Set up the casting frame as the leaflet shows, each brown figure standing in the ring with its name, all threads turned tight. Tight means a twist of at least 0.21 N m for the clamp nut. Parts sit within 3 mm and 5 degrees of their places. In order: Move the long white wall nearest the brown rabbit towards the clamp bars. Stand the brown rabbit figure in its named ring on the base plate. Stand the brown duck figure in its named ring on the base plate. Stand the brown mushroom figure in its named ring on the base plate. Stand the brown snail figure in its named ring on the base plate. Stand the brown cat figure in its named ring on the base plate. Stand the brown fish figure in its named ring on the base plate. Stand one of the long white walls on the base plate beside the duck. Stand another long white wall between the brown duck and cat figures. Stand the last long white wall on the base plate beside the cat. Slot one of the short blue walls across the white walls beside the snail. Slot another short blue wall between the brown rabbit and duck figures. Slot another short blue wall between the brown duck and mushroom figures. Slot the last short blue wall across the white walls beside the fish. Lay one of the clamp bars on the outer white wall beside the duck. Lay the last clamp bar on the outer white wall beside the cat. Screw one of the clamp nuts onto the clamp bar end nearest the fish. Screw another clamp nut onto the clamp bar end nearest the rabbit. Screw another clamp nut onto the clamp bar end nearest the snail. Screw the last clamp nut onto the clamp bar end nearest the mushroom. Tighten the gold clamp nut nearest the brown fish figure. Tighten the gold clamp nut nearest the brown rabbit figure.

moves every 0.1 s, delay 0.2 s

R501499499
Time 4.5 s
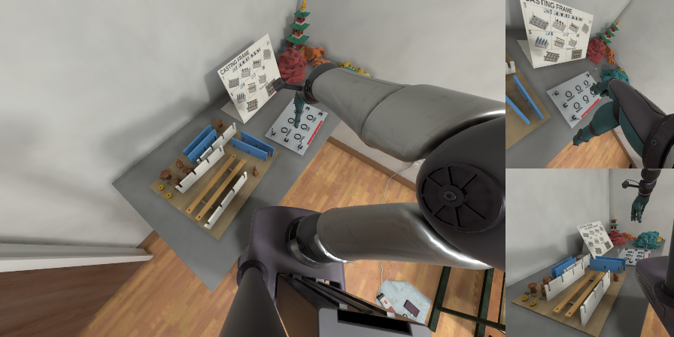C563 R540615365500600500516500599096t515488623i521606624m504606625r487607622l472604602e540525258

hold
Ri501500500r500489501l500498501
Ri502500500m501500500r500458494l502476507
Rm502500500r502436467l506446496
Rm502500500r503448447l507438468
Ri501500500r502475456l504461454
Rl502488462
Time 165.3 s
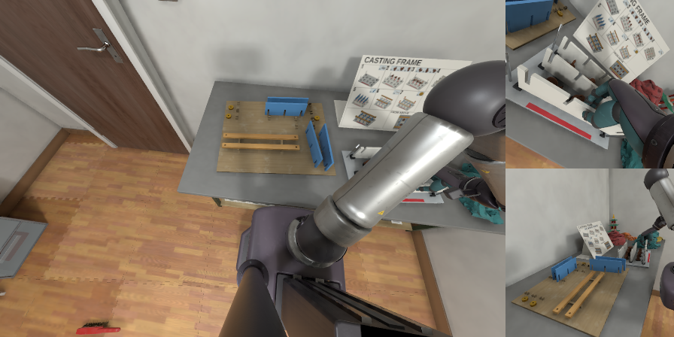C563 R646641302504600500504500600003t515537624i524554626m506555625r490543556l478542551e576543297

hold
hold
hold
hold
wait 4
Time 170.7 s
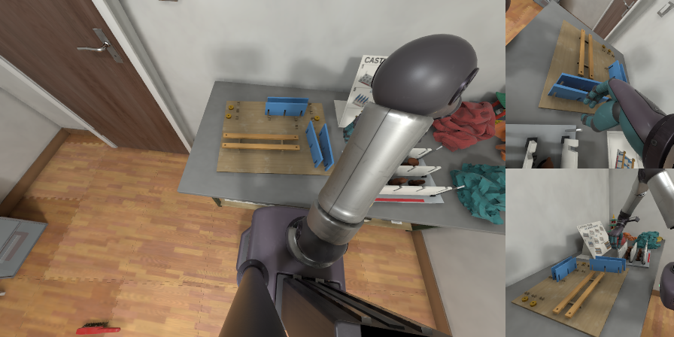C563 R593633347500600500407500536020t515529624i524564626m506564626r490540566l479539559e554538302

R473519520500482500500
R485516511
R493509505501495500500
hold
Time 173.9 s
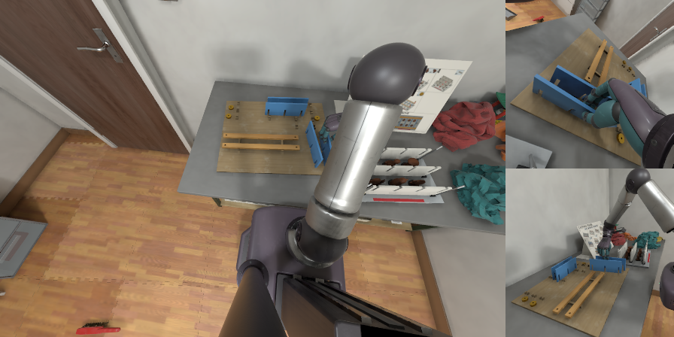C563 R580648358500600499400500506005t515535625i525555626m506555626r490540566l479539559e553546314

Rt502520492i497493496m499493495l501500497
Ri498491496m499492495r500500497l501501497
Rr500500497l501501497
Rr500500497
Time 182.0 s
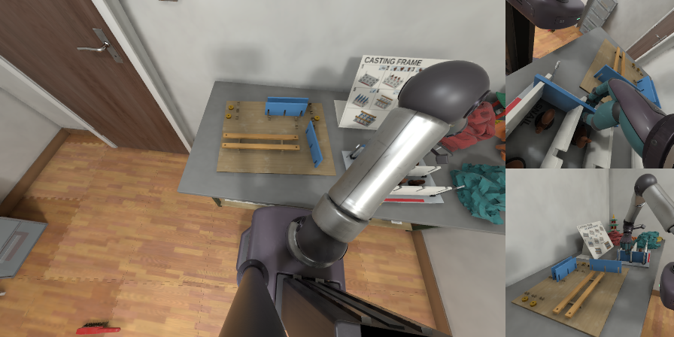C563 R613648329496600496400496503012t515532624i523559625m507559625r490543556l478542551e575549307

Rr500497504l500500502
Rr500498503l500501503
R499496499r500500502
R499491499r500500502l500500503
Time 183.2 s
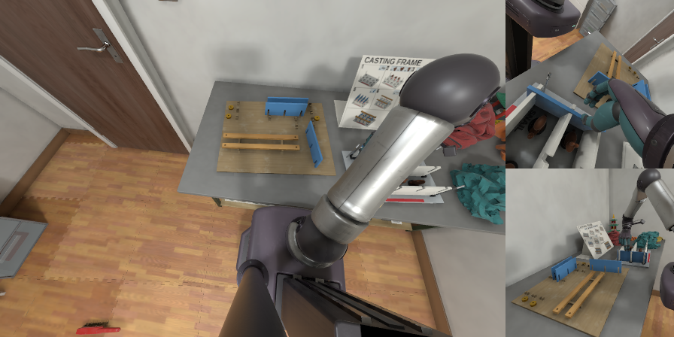C563 R609639331496600496400496502020t515529624i523564625m507565625r490540566l478539559e570544304

R427499532502496499500e464486494
R426499532502496498500
R432499529502496499500
R442499525502497499500
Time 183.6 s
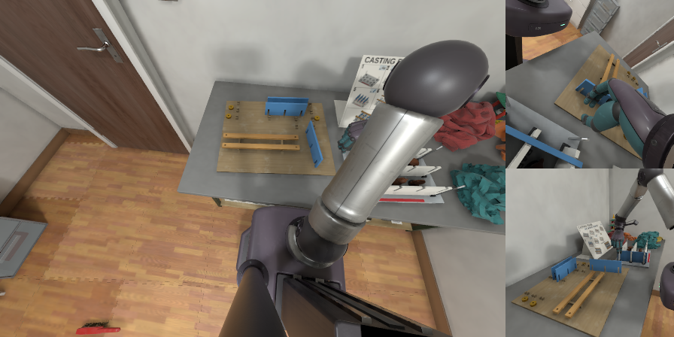C563 R589638340498600498400498498020t515529624i523564625m507565625r490540567l479539560e559539302

R458501518
R473503511501499500500
R486505505
R493504502
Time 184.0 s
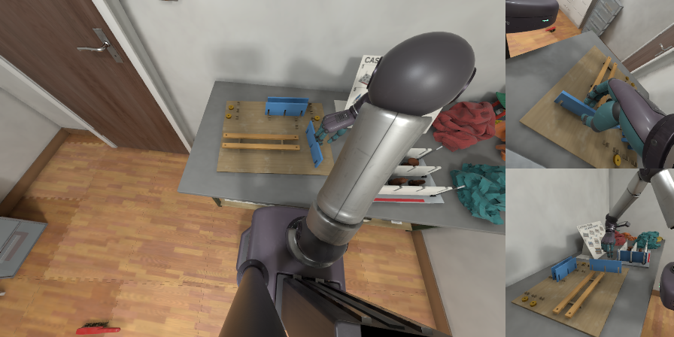C563 R570638349500600499400500494020t515529624i523564625m507565625r490540567l479539560e551537301

R498502500
hold
hold
hold
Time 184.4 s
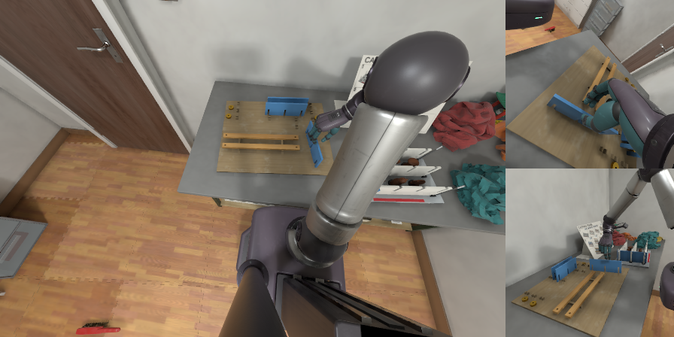C563 R566640351500600500400500494020t515529624i523564625m507565625r490540567l479539560e550537301

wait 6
R500503499
R500507499
R500516499501500499500
R501521499
R500521499
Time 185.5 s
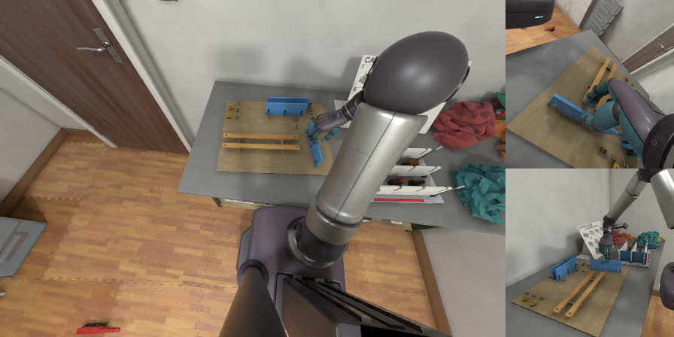C563 R567641351499600500400499494020t515529624i523564625m507565625r490540567l479539560e551537302

R500517499
R500510499
hold
hold
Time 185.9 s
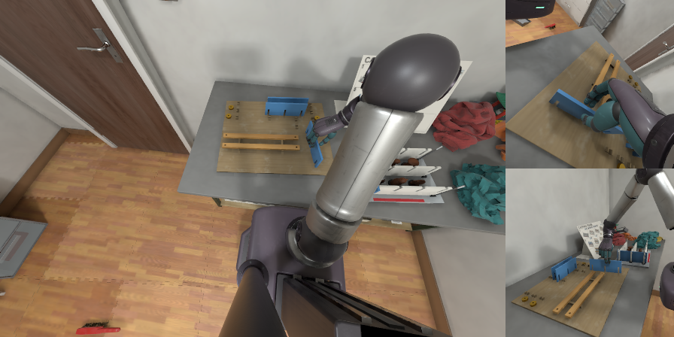C563 R567646351500600500400500494020t515529624i523564625m507565625r490540567l479539560e552539304

Rt500504500i500496500m500495500
hold
Rt500504500i500495500m500495500
Rt500504500i500495500m500495500
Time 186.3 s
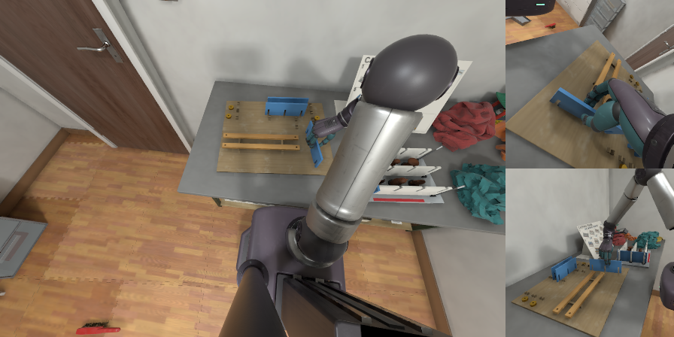C563 R567648351500600500400500494019t515530624i523564625m507564625r490540567l479539560e552539305

Ri500495500m500495500
Rt500504500i500495500m500495500
Rt500504500i500495500m500494500
Rt500499500m499499500
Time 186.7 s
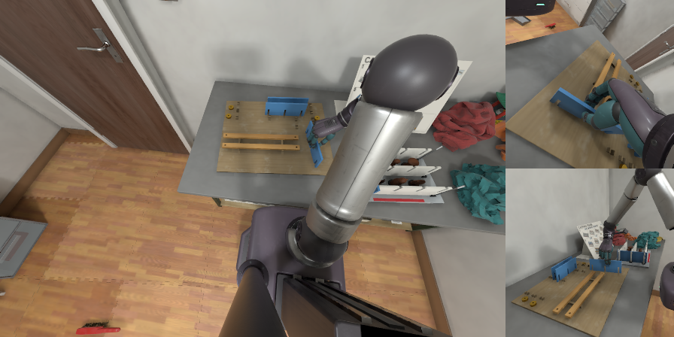C563 R567648351500600500400500494007t515535624i523557625m507557626r490540567l479539560e552539305

Rt501507498i500497499m499497498r500501499l500500499
Rt502515495i499495497m499494496r500500497l500500497
Rt502521492i498493496m499492495
Rt502519493r500500497
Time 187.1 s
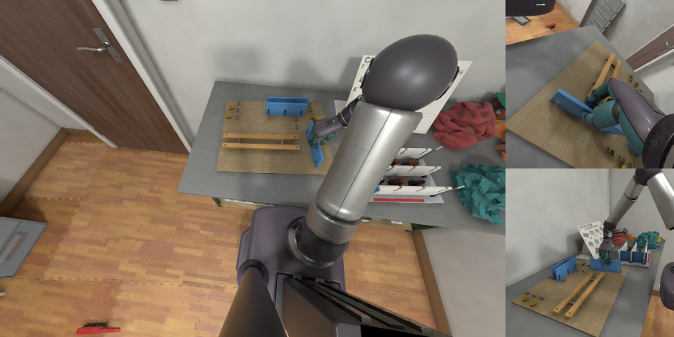C563 R567648351500600500400500494005t515534625i524554626m506555626r490540566l479539560e552539305

Ri498491497m499491496r500500497l501500498
Rr500500497l501501498
Rr500500497l501501498
Rr500500497l500500498
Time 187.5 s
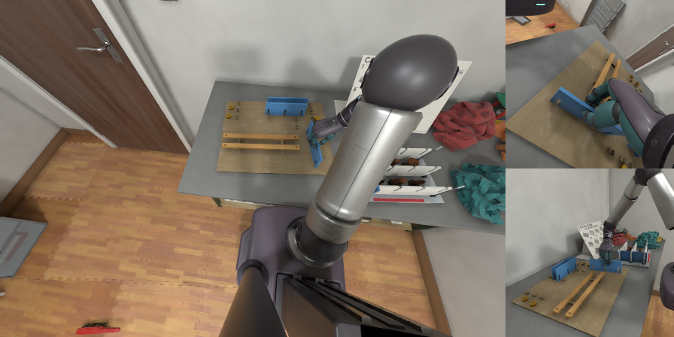C563 R567648351500600500400500494003t515537624i523555625m505555625r490540563l479540557e552539305

hold
Rr500501497l500500498
hold
hold
R500493499t501518493r499501499l500501498e496499500
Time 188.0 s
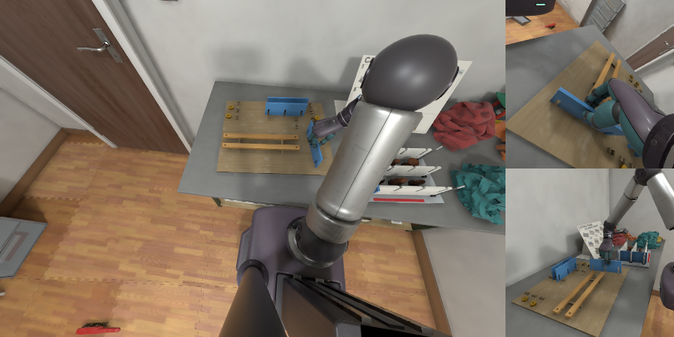C563 R567648351500600500400500494003t515537624i524555625m505554625r491540558l479540553e552539305

R502485498
R508467495
R518452491500501500500r500501499
R534439483
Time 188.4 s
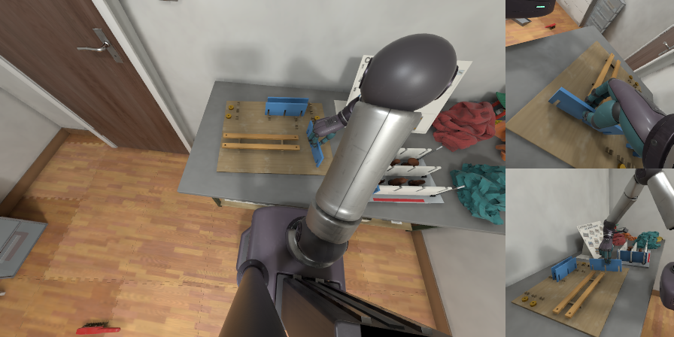C563 R567646351500600500400500494003t514537624i524554625m505555626r490541557l479541551e551539304

R550435475500502500500
R565441467500503500500
R575452462499503500500e519499490
R579469460499504500500e525506501
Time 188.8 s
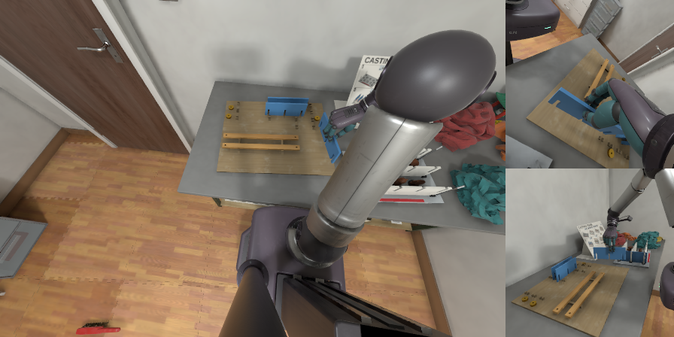C563 R578628346500600501400500495003t514537624i524555625m505555626r490542556l478541551e552534296

R581483459e532512509
R582493458500504500500e541515508
R581498458500503500500e551516499
R577500460500503500500e556516489
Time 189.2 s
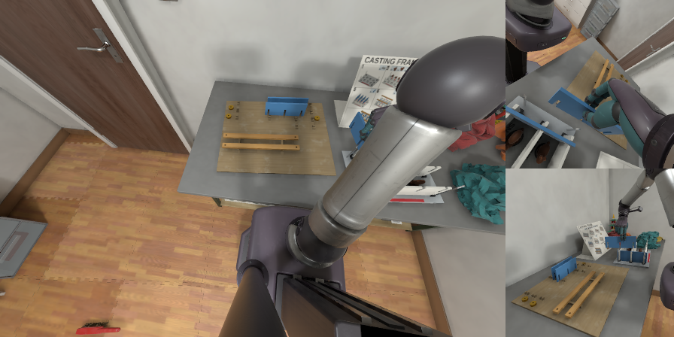C563 R602618334500600500400500499003t514537624i524554625m505555626r490542556l478541551e558535294

R570501463500503500500t502517494i498490496m500490495r500501499l500501500e557516481
R556508470e548516482
R540515478500502499500e536515488
R523519487e523511495
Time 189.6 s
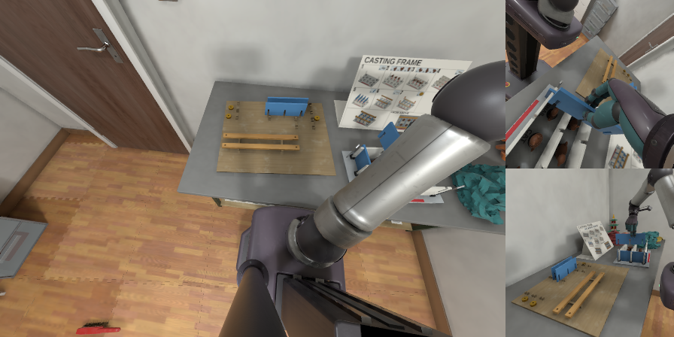C563 R626618321500600500400500502003t514537624i524554625m506555626r490542556l478542551e575540293

R511517493
R504511497
R500506498
hold
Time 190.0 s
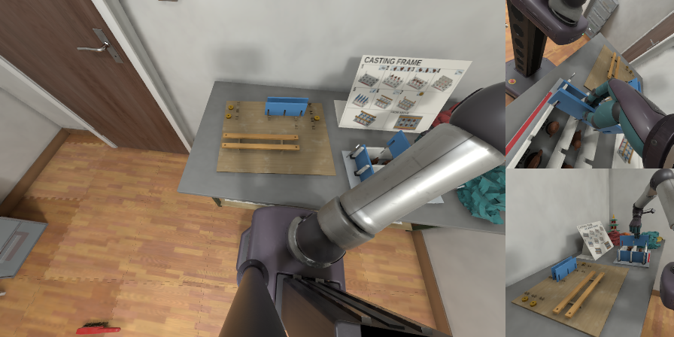C563 R634624317500600500400500504003t514537624i524554625m506555626r490543556l478542551e584544290

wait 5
R498499499
hold
hold
hold
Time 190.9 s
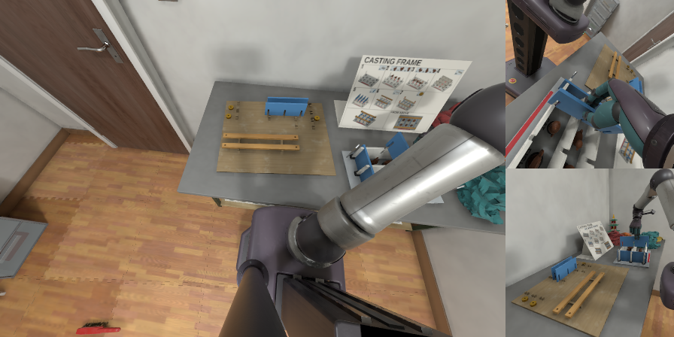C563 R634625317500600500400500504003t514537624i524554625m506555626r490543556l478542551e585544290

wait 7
R499500499502501502500
R499501499503502503500e506502494
R499501498504502504500
R499502497504502504500e509501489
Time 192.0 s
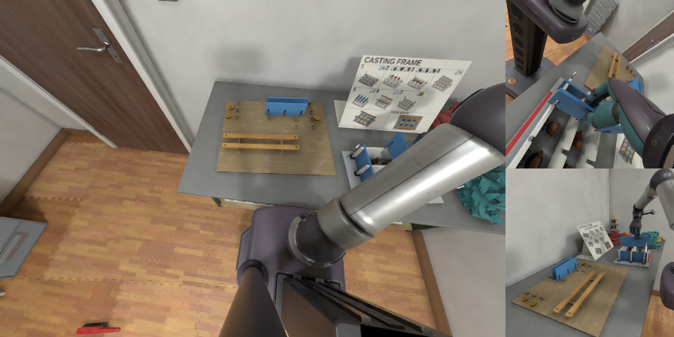C563 R634625317499600501400499504003t514537624i524554625m506555626r490543556l478542551e585544290

R499505497
R499510498502501502500
R499516499
R499521499
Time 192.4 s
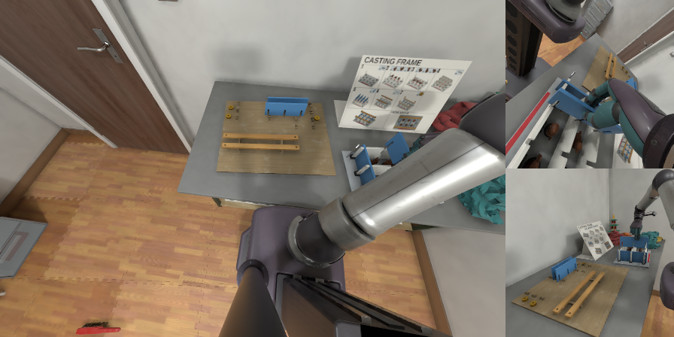C563 R633626317496600505400495506003t514537624i524554625m506555626r490543556l478542551e587545287

R499523499
R499523499
R499520499
R499517499
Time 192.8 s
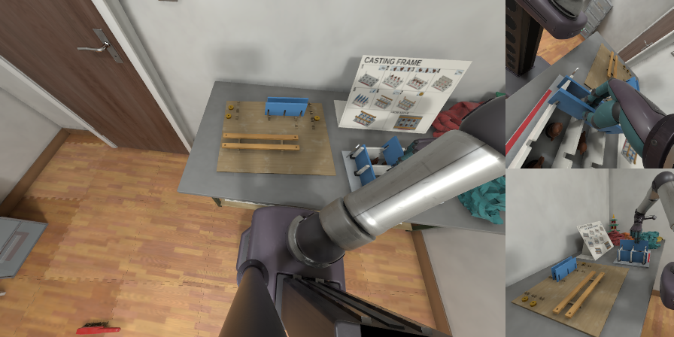C563 R633633317495600505400495506003t514537624i524554625m506555626r490543556l478542551e589546287

R499514499
R499510499
R499506499
hold
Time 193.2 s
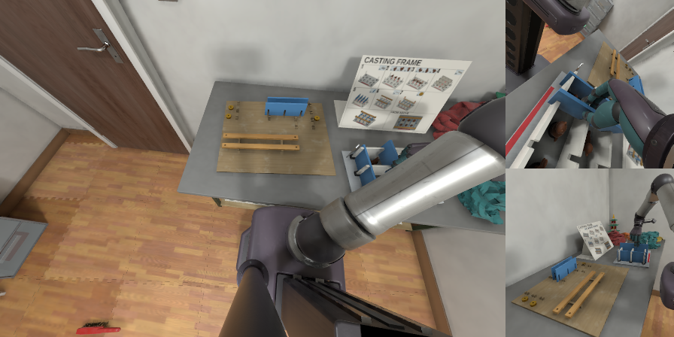C563 R633639317495600505400495506003t514537624i524554625m506555626r490543556l478542551e591548288

Ri497490496
hold
hold
R499501499
R499504499
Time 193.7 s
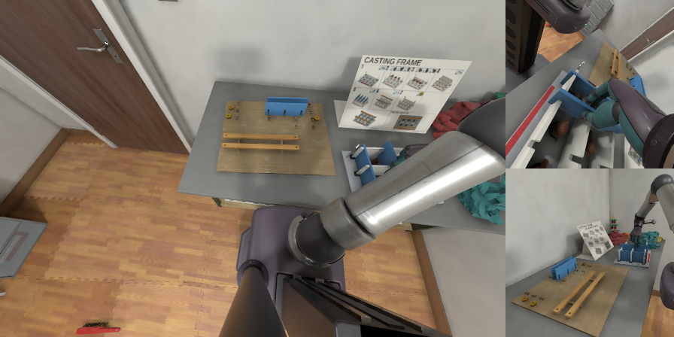C563 R633640317495600505400495506003t514537624i523554625m506555626r490543556l478542551e592549288

R499508499
R499512499
R499514499500500499500
R499515499
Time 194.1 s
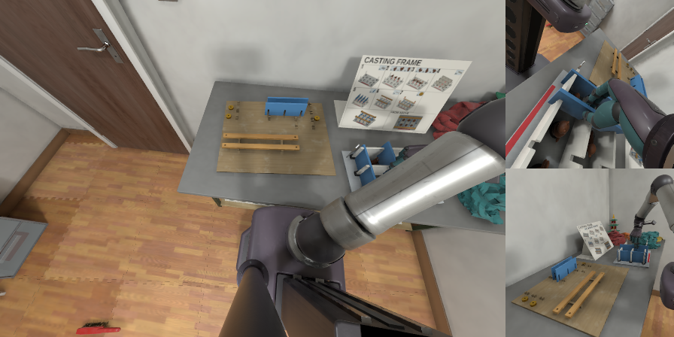C563 R633642317495600505400495506003t514536624i522554625m506555626r490543556l478542551e592549289

R499512499
R499509500
R499505499
hold
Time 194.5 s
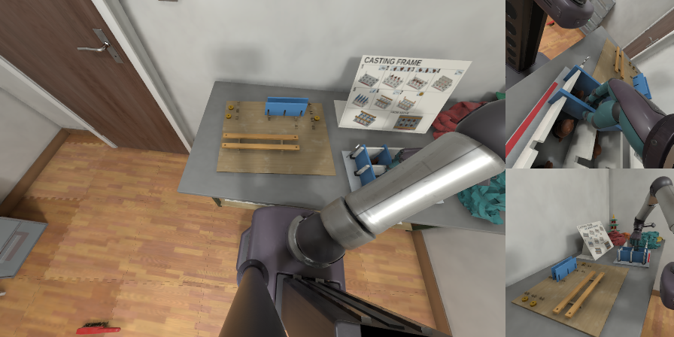C563 R633647317496600505400495506003t514537624i522554625m506555626r490543556l478542551e593551289

hold
R499501499t502513495i499493497m500493496
Rt501505499i500498499m500497499
Rt500499500i500501500m500501500
Rt500497500i500503500m499503500
Rt500495500i500505500m500505500
Rt501493500i500509500m500509500r500498504l500498503
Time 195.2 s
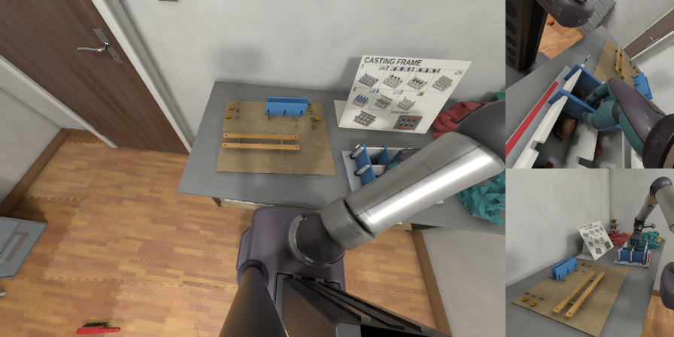C563 R633647317496600505400495506005t514535624i523555625m506555626r490543556l478542551e594551290

Rt501496500i501507500m500507500r500499503l500499503
Rt501499500i501504500m500504500r500498507l501498506
Rr500499504l500499503
Rt500501500
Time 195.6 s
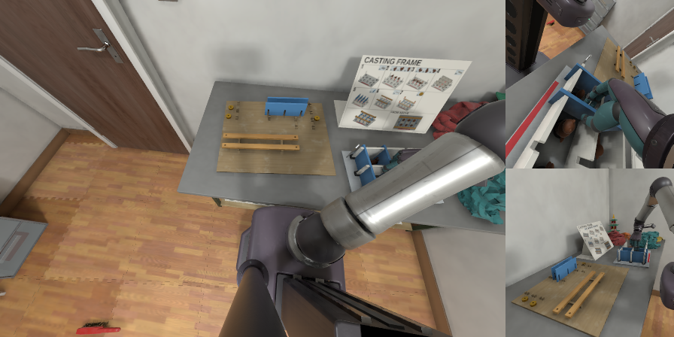C563 R633648317496600505400495506020t515529624i523563625m506564626r490541559l478541553e594551290

R499498499m500499500r500500502l500500502
R499493499
R499484500r500500502
R498469501500501500500r500500502l500500502
R495457504500502500500r500500502
